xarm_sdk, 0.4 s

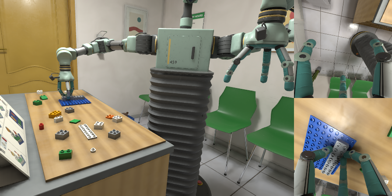R 137 -662 39, 3 4 -100, -70 -72 -5, 21, tips 0 -37 147, 8 5 144, -6 5 145. L 481 226 249, 0 0 -100, 0 -100 0, 142, tips 0 82 147, 71 -41 147, -71 -41 147. Base. Camera 1025 23 298, -95 -20 -23, -22 97 6
right.set_servo_cartesian([136.9, -662.3, 39.1, -177.2, 0.4, -44.2])
right.set_gripper_position(124)
right.move_thumb(0.0, -37.5, 146.9)
right.move_index(8.1, 4.7, 144.3)
right.move_middle(-6.4, 5.0, 144.9)
left.set_servo_cartesian([481.4, 225.9, 249.5, -180.0, 0.1, 0.0])
left.set_gripper_position(850)
left.move_thumb(0.0, 82.0, 146.6)
left.move_index(71.1, -41.0, 146.5)
left.move_middle(-71.1, -41.0, 146.5)
base.move(0.0, 0.0, 0.0)

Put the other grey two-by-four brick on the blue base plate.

right.set_servo_cartesian([136.9, -662.5, 35.8, -177.2, 0.4, -44.1])
right.set_gripper_position(34)
right.move_thumb(0.0, -12.6, 136.8)
right.move_index(-1.0, -8.3, 136.2)
right.move_middle(3.5, -10.2, 134.9)
left.set_servo_cartesian([481.0, 226.0, 249.7, -180.0, 0.1, 0.0])
base.move(0.0, 0.1, 0.0)
